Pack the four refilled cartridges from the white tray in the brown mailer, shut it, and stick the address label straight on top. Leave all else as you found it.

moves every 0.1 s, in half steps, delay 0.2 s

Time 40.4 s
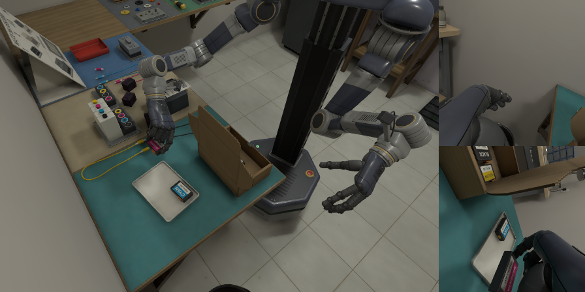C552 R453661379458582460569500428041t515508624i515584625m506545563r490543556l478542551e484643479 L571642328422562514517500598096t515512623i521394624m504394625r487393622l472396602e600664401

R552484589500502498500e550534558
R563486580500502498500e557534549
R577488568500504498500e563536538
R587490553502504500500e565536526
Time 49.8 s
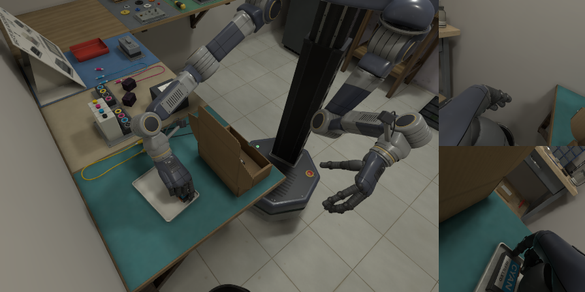C552 R473679344495600492572499430049t515503625i515591625m506544574r490540566l478539559e489624432 L572642328422561514517500598096t515512623i521394624m504394625r487393622l472396602e600664401

Rt500503500i500494500
Rt500510500
Ri500494500
Rt500503500i500494500
Ri501494500
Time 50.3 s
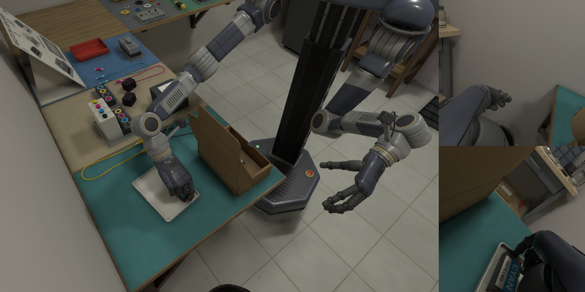C552 R473680345495600493572499430044t515507625i515587625m506544574r490540566l478539559e489624432 L572642328422562514517500598096t515512623i521394624m504394625r487393622l472396602e600664401

Rt501508500i501487500m500500497r500501498l501501498
Rt501517499i502483499r500500497
Rt501518499m500500497r500500497l501501497
Rt501520498i501483498m500500497r500500497
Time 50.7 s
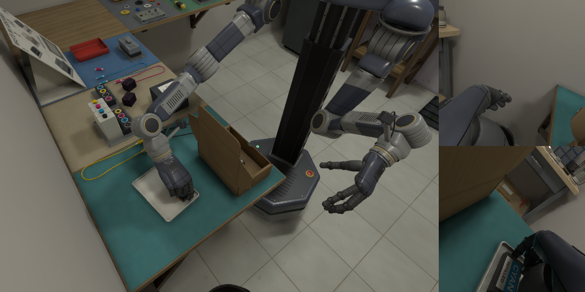C552 R473680345494600493572500430042t515507625i515584625m506544573r490540565l478539559e490624432 L571642328422562514517500598096t515512623i521394624m504394625r487393622l472396602e600664401

Rm500500497r500500497l500500498
Rm500500497r500500497l500500498
Rt501518498m500500497r500500497l500500498
hold
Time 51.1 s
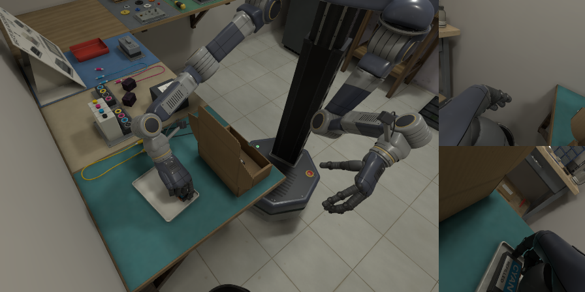C552 R473680345494600493572500430040t515509625i515584625m506544569r490540561l479540556e489624432 L571642328422562514517500598096t515512623i521394624m504394625r487393622l472396602e600664401

Rm500500497r500501497l500501498
hold
hold
R504496503m500501498r500501499l500501498
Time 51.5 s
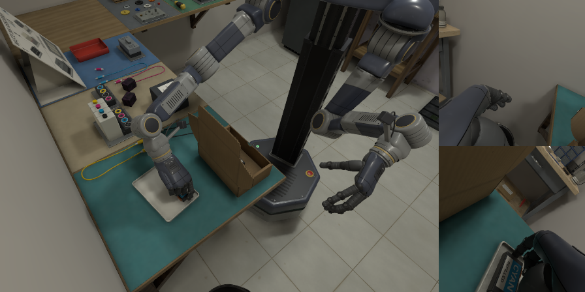C552 R473680345494600493572500430040t515509624i515584625m506544565r490541558l478541553e489624432 L571642328422562514517500598096t515512623i521394624m504394625r487393622l472396602e600664401

hold
hold
Rr499501499
hold
R502488502
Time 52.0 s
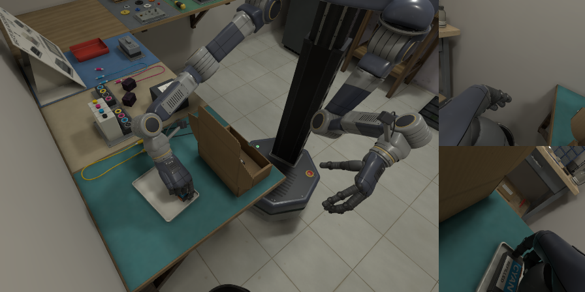C552 R473680345494600493572500430041t515509624i515584625m506545563r490542556l478542551e489625432 L571642328422562514517500598096t515512623i521394624m504394625r487393622l472396602e600664401

R502472502
R501450506
R500432512e478482515
R491430533
R481440562500502500500
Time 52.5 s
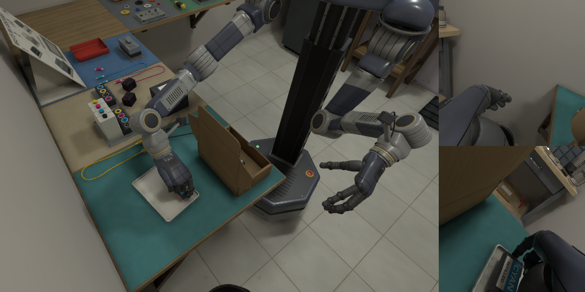C552 R473674345494600493572499430041t515509624i515584625m506545563r489542556l478542551e488624433 L571642328422562514517500598096t515512623i521394624m504394625r487393622l472396602e600664401

R472452583
R468460590500502500500
R468464592500504498500
R468466592502504498500e480508568
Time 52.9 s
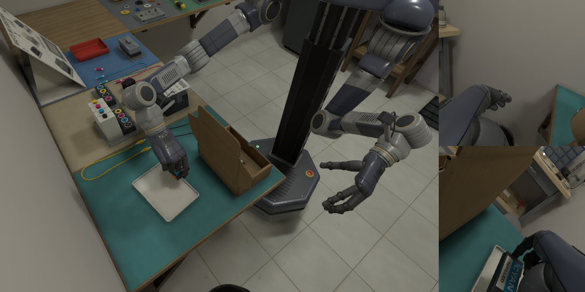C552 R469661356493600493571500429041t515509624i515584625m506545563r489542556l478542551e481625445 L571642328422561514517500598096t515512623i521394624m504394625r487393622l472396602e600664401

R470466593e482504566
R474468593500502500500e486506565
R484468595
R502468597500504498500
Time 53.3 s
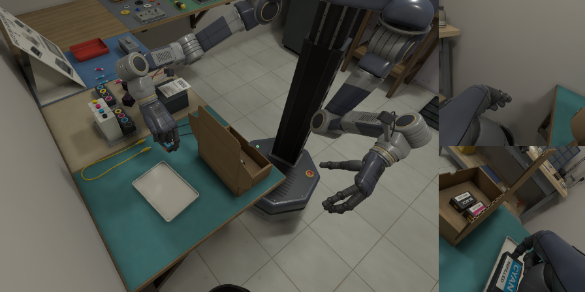C552 R462654376493600493569500428041t515509624i515584625m506545563r489542556l478542551e476628461 L571642328422562514517500598096t515512623i521394624m504394625r487393622l472396602e600664401

R525472593502504498500
R548476584
R568482571502502500500e523534552
R585490553500504500500e522528554
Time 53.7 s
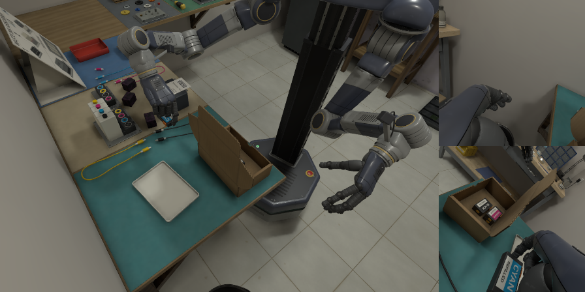C552 R461647397493600493567499426041t515509624i515584625m506545563r489542556l478542551e476633476 L571642328422562514517500598096t515512623i521394624m504394625r487393622l472396602e600664401

R595500528500504498500e518520541
R597508498e516520513
R594514467502502498500e513520482
R585520444502504498500e508516463
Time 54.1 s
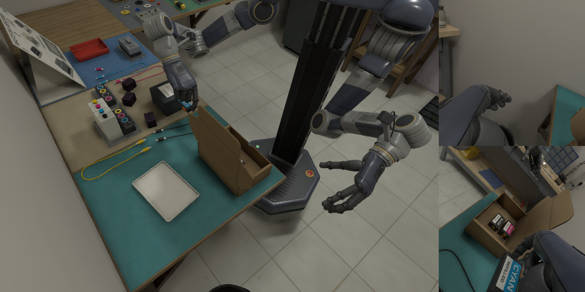C552 R478645408493600493565500424041t515509624i515584625m506545563r489542556l478542551e481639487 L571642328422562514517500598096t515512623i521394624m504394625r487393622l472396602e600664401

R577524433e505512454
R571524430498502500500e506508448
R567524429498502500500e508510443
R567524429498504500500e513512437
